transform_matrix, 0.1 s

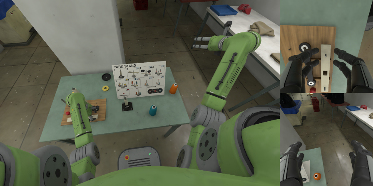R 622 -470 469, 83 -18 -53, -21 -98 0, 126, tips 18 -74 147, 18 74 147, -18 74 147, -18 -74 147. L 431 313 58, 0 0 -100, -100 0 0, 38, tips 18 27 147, 18 -27 146, -18 -27 146, -18 27 146. Base. Camera 101 -9 840, 53 -7 -85, -12 -99 0
right matrix: 0.518 -0.209 0.829 0.622 -0.110 -0.978 -0.178 -0.470 0.848 0.001 -0.530 0.469; gripper: 0.126; thumb: 0.018 -0.074 0.147; index: 0.018 0.074 0.147; middle: -0.018 0.074 0.147; ring: -0.018 -0.074 0.147
left matrix: 0.001 -1.000 -0.002 0.431 -1.000 -0.001 -0.004 0.313 0.004 0.002 -1.000 0.058; gripper: 0.038; thumb: 0.018 0.027 0.147; index: 0.018 -0.027 0.146; middle: -0.018 -0.027 0.146; ring: -0.018 0.027 0.146
base: 0.000 0.000 0.000

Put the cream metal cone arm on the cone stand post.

right matrix: 0.518 -0.209 0.829 0.622 -0.109 -0.978 -0.178 -0.470 0.848 0.002 -0.530 0.469
left matrix: -0.006 -1.000 0.001 0.431 -1.000 0.006 0.003 0.312 -0.003 0.000 -1.000 0.039; gripper: 0.039; index: 0.018 -0.028 0.147; middle: -0.018 -0.027 0.147; ring: -0.018 0.028 0.147
